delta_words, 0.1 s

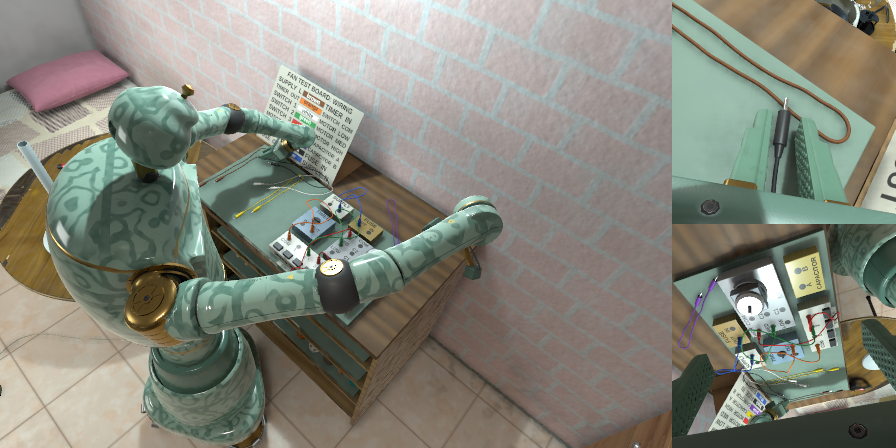R 247 770 558, -27 92 28, -73 0 -68, 110. L -195 1103 1237, -74 64 21, 28 0 96, 19. Base. Camera 1948, 6 77 63, 100 -7 0

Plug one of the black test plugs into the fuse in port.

R right 0 L left 3 down 10 away 1 tipaway 0 B500500500
